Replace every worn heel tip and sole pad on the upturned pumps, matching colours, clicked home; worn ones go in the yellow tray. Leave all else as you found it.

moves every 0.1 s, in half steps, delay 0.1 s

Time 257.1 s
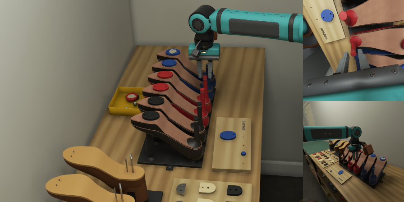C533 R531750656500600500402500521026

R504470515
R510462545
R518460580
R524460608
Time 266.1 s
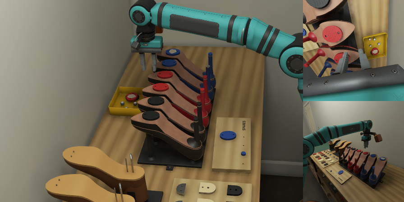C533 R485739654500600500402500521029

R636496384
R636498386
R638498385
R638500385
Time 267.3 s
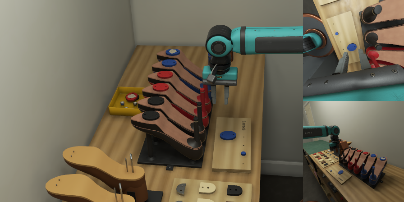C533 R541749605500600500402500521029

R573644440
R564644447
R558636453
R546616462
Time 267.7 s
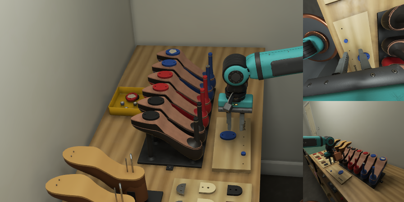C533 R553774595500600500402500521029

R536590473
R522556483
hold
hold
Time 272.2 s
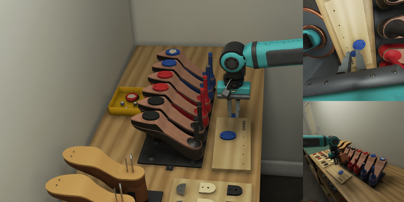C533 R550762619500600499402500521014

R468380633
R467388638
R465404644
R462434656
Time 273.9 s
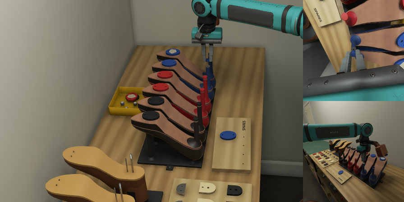C533 R536745678500600500402500521014

hold
R501496496
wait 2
R501506496
R501516498
R501520498
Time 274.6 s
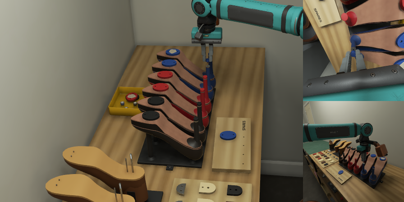C533 R536745678500600500402500521014

R501518498
R501514498
R501510498
R501508498
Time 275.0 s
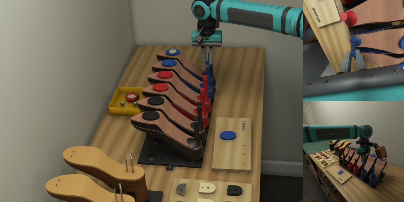C533 R536748678500600500402500521014

hold
hold
hold
R501510498
R501516498
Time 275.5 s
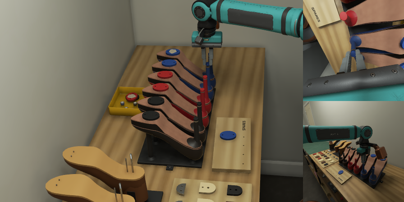C533 R536749678500600500402500521014

R501522498
R501526498
R501524498500500500500
R501516498
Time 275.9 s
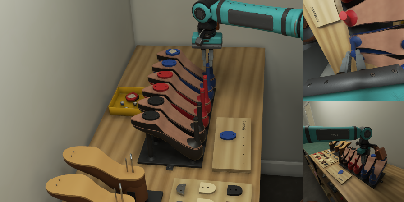C533 R536751678500600500402500521014

R501510498
R501502498
R501498498
R501494498
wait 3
R501494498500500500512
hold
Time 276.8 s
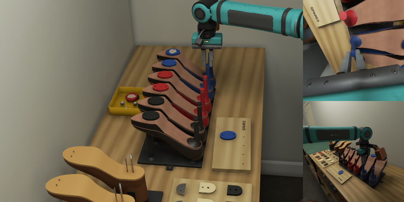C533 R536751678500600500402500521014

hold
hold
R501492498
R501480498
R491468507
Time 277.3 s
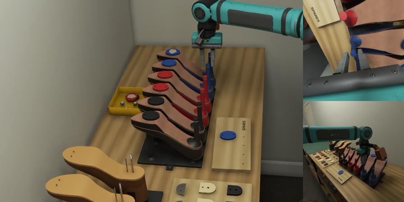C533 R536750678500600500402500521026

R473460522
R446454546
R418452572
R399454592500500500540
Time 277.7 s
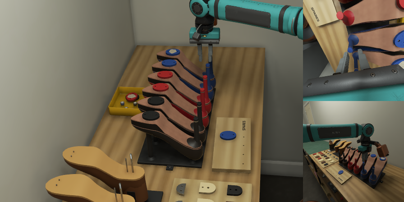C533 R531744682500600500402500521026

R386466604500500500540
R386480604500500500533
R392492596
R410506581
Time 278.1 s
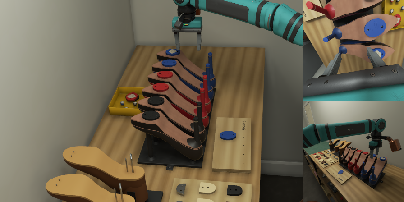C533 R516739696500600500402500521073

R433520558
R458526536
R478518518
hold
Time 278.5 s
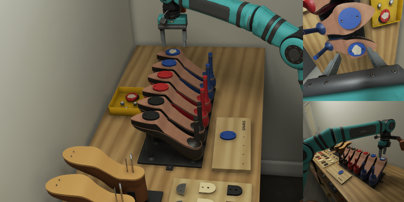C533 R504742707501600499402501521073

hold
R499500498
hold
hold
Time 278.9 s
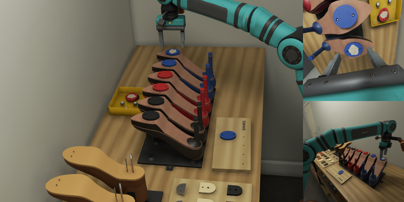C533 R503743708500600500402500521073

R501512498
R501526498
R501534498
R501532498
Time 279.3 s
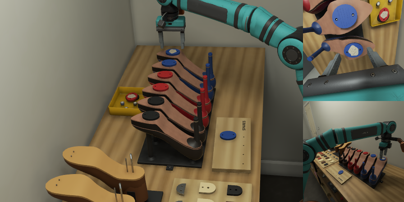C533 R503744708500600500402500521073

R501522498
R501512498
hold
hold
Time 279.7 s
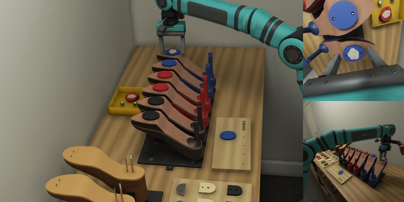C533 R503749708500600500402500521073

hold
R501498496500500500460
R501498496500500500460
R501498498500500500460
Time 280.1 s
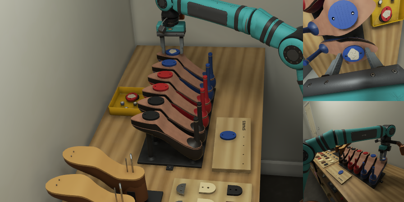C533 R503749708500600500402500521059

R501498498500500500490
R501492498501500502490
R501484498501500502490
R501474498
R501464496
R501456496
R501464498
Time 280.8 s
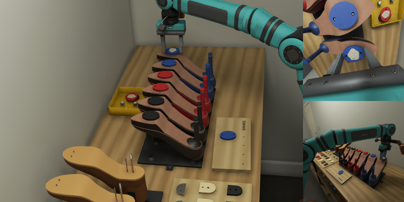C533 R503747708500600500402500521058

R501470498
hold
R501486498
hold
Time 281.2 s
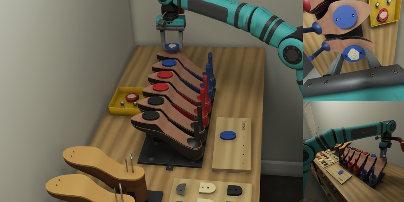C533 R503742708499600500402499521058

hold
hold
R471494492
R438492486
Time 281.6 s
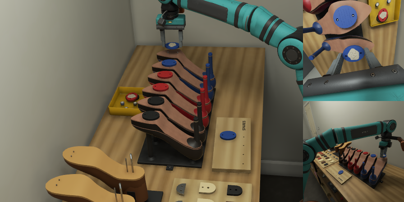C533 R503742708500600500402500521058

R392492478
R364500473
R353528470
R355560472500500500500
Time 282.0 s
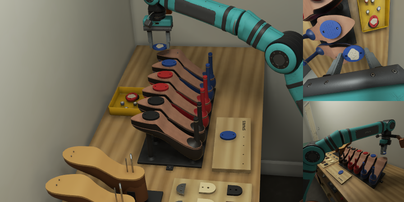C533 R484742705500600500402500521058

R377598474
R397626479
R420646483
R434654485
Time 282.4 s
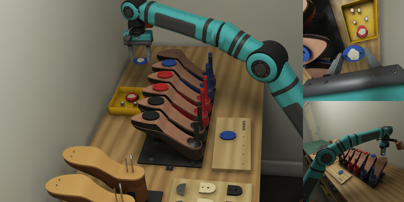C533 R468756702500600500402500521058

R444654486
R455644488
R466624491
R476596494
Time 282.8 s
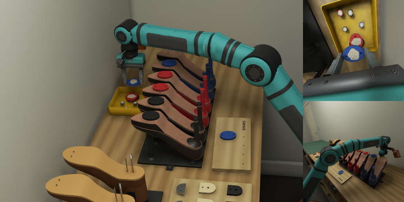C533 R459782700500600500402500521058

R486558495
hold
hold
R501500498
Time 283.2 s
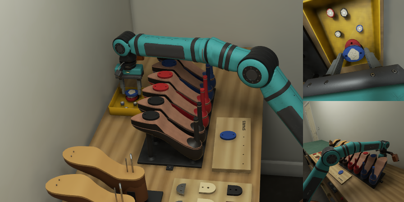C533 R457790700500600500402500521058

hold
hold
R501498498500500500510
R501496498500500500509
hold
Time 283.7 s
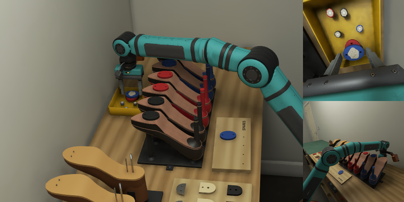C533 R457790700500600500402500521068

hold
R501480498
R505452495
R509412489
